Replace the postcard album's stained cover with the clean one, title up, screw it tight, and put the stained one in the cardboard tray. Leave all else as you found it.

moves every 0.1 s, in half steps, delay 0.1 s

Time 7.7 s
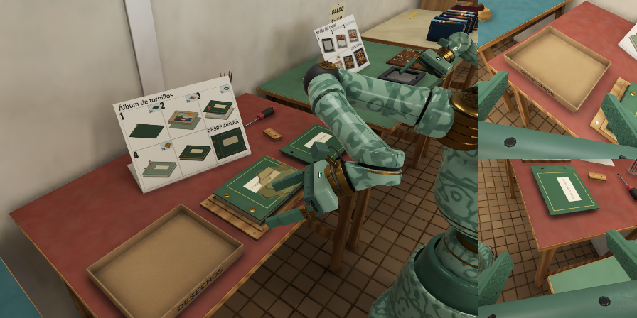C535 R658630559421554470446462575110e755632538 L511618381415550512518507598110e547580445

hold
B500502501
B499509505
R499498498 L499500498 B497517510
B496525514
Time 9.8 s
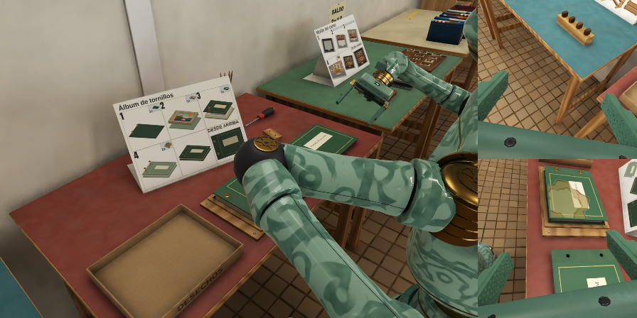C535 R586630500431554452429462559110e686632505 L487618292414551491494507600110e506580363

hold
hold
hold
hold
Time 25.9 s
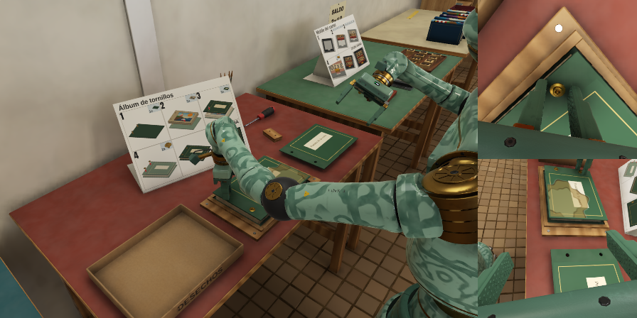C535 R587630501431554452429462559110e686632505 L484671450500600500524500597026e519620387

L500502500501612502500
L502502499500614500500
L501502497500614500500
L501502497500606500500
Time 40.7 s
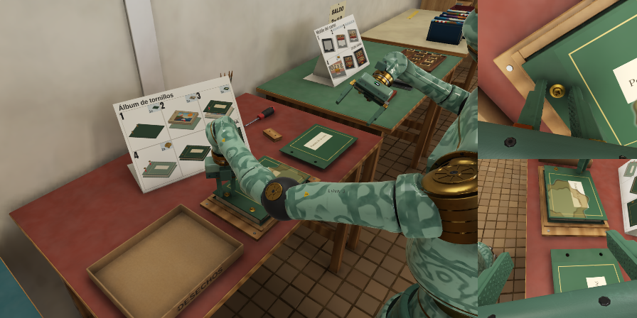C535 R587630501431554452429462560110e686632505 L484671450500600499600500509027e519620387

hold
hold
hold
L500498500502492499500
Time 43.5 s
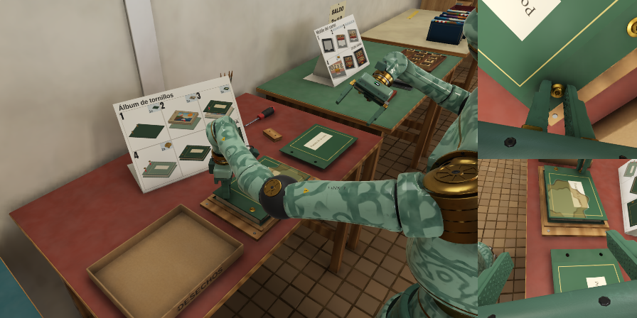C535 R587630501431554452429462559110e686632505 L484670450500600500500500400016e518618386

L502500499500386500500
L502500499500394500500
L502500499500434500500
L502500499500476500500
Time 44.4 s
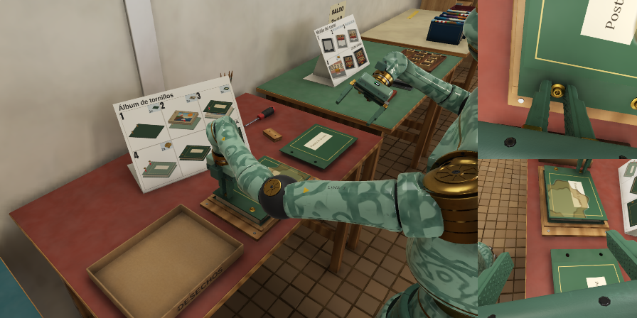C535 R587630501431554452429462559110e686632505 L484670450500600500573500432021e518618386

hold
L500498500500508500500
L500498500500548500500
L500498500500588500500
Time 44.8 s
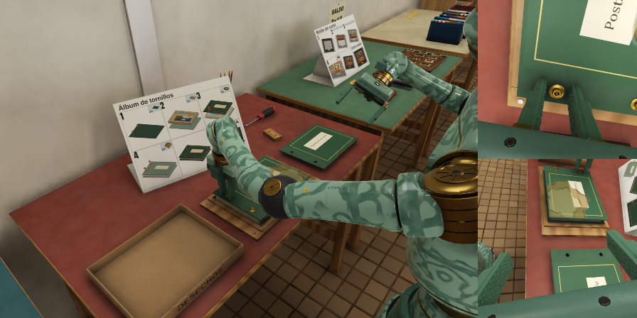C535 R587630501431554452429462559110e686632505 L484671450500600500572500430026e518618386

L499500498500608500500
L499500498500612500500
L499498498500614500500
L502498499500614500500
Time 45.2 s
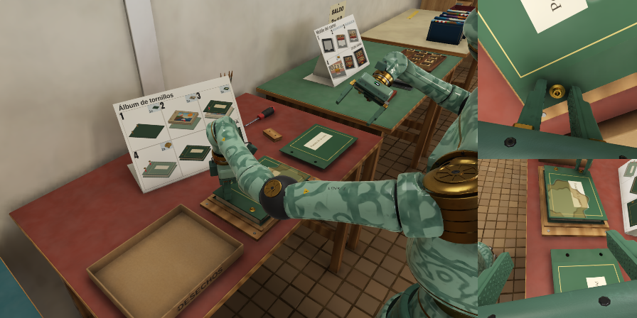C535 R587630501431554452429462559110e686632505 L484671450500600500507500400026e518618386

L502498499500612500500
L500498500500612500500e497496499
L500500500500612500500
L499500498500612500500
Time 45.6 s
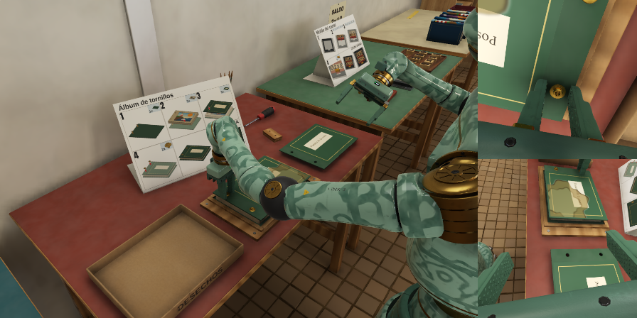C535 R587630501431554452429462560110e686632505 L484670450500600500431500428026e518619386

L502500499500614500500
L500498500500614500500
L500498500500612500500
L499498498500612500500
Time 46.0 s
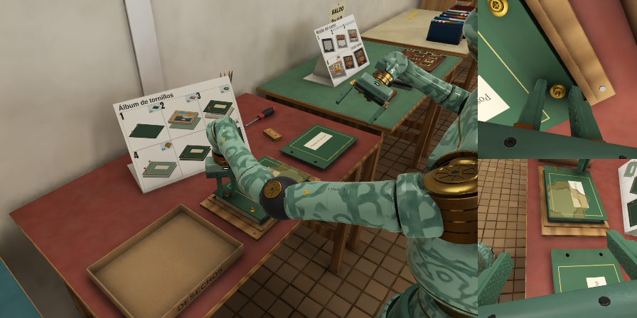C535 R587630501431554452429462559110e686632505 L484671450500600500400500504026e518619386

L501500497500612500500
L502498499500612500500
L500498500500612500500
L500500500502614499500
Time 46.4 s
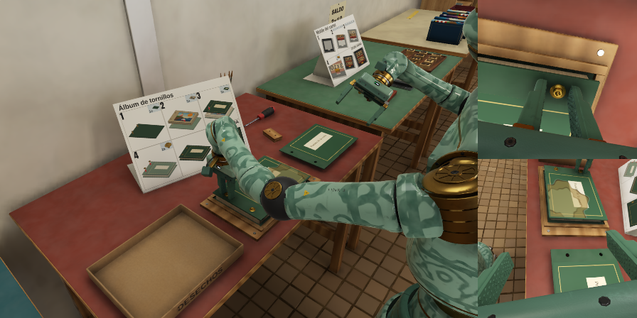C535 R587630501431554452429462559110e686632505 L484670450500600500436500576026e519619386

L500500500502614499500
L499500498501612502500
L500498500501612502500
L502498499500612500500
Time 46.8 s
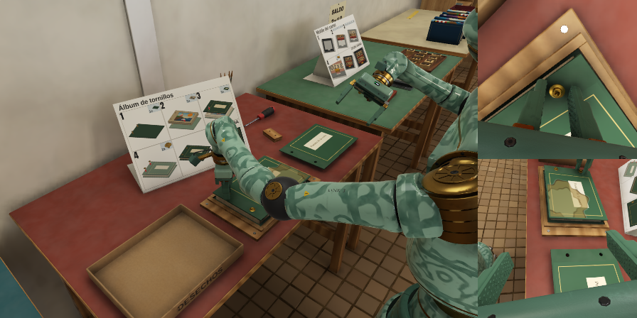C535 R587630501431554452429462559110e686632505 L484670450500600500514500599026e519620387

L502498499500612500500
L502500499500614500500
L500500500502614499500
L500500500502606499500
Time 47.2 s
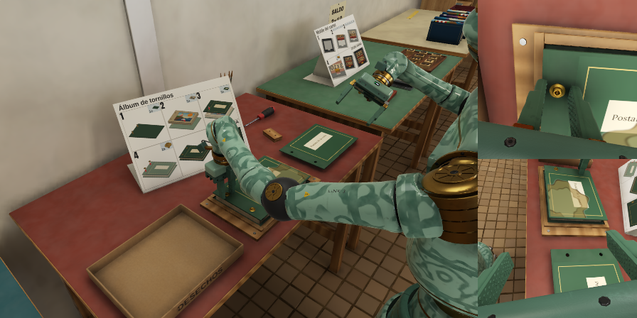C535 R587630501431554452429462559110e686632505 L484670450500600500583500556026e519620387

L499498498500566500500
hold
hold
hold
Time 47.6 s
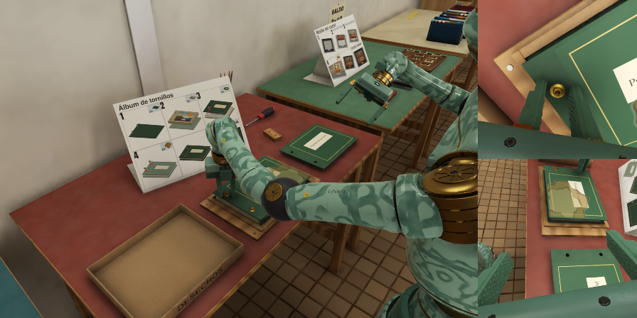C535 R587630501431554452429462559110e686632505 L484670450500600500600500509026e519620387

L502500499500500500474
hold
hold
hold
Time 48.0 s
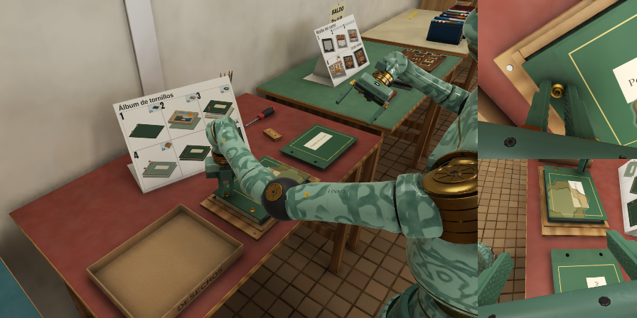C535 R587630501431554452429462559110e686632505 L484670450500600500600500509017e519620387

L500500500500474500500
L500500500500430500500
L500500500500400500500e497496497
L500500500500390500500
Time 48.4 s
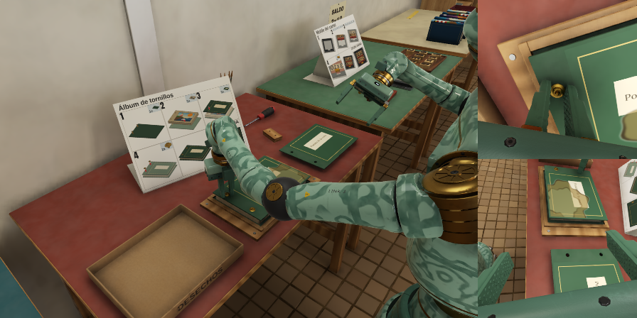C535 R587630501431554452429462559110e686632505 L484670450500600500591500541017e519620387

L500500500500388500500
L500500500500386500500
L500500500500386500500
L500500500498388501500
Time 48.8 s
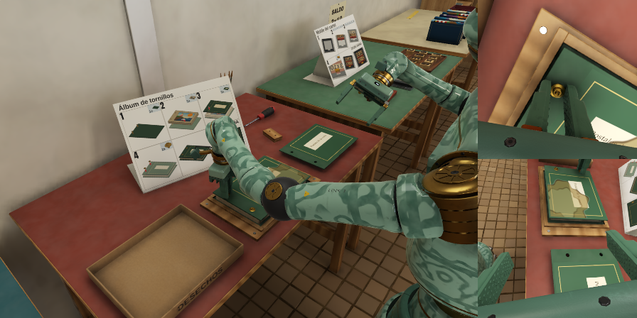C535 R587630501431554452429462559110e686632505 L484670450500600500531500595017e519620387

L500500500498388501500
L500500500500386500500
L499500498500386500500
L499500498500388500500e495494497
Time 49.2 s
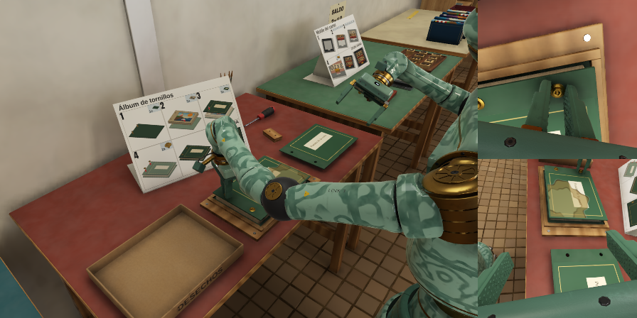C535 R587630501431554452429462559110e686632505 L484670450500600500450500586017e519620386

L500500500498388501500
L502500499498386501500
L502500499500386500500
L502500499500388500500
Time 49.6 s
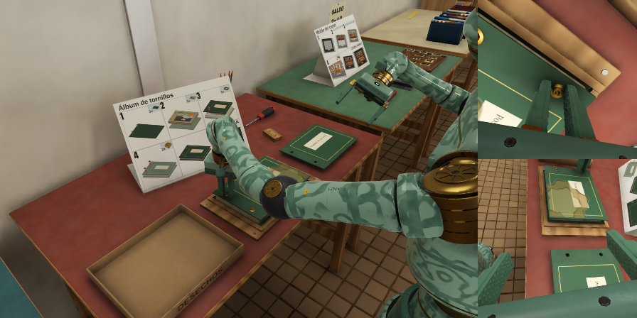C535 R587630501431554452429462560110e686632505 L484670450500600500402500520017e518619386

L501500497500388500500
L502500499500388500500
L502500499500388500500
L500500500500388500500
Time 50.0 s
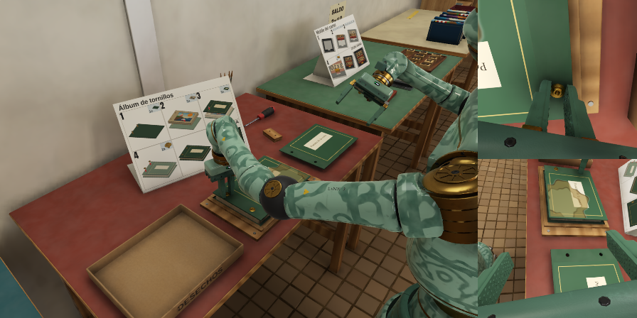C535 R587630501431554452429462559110e686632505 L484670450500600500419499441017e518619386

L500500500500386500500
L499500498500386500500
L501500497500388500500
L501500497500388500500e494494495
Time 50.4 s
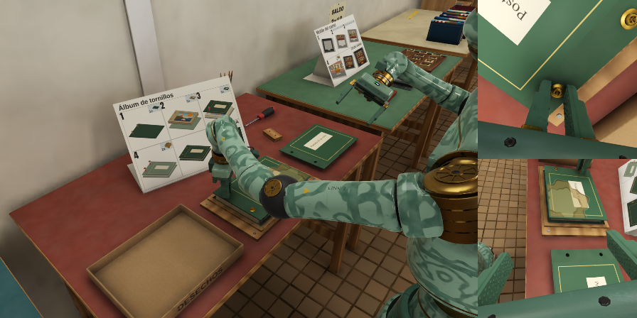C535 R587630501431554452429462559110e686632505 L484670450500600500490500401017e518618386

L500500500500388500500
L500500500500386500500
L502500499500412500500
L502498499500456500500
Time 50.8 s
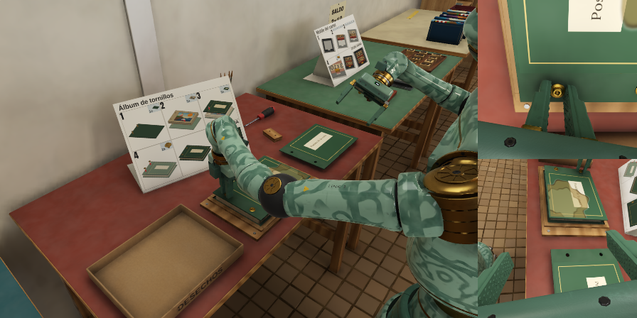C535 R587630501431554452429462560110e686632505 L484670450500600500566500425017e517617386

L500496500
L500492500
L502490499
hold
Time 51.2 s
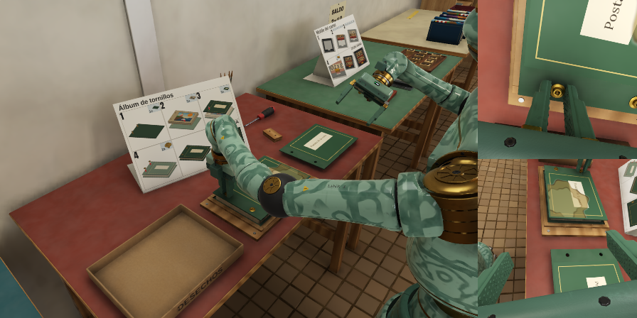C535 R587630501431554452429462560110e686632505 L484669450500600500573500432017e517617386

hold
L500498500
L500498500
L499496498
L496492495
L488490487
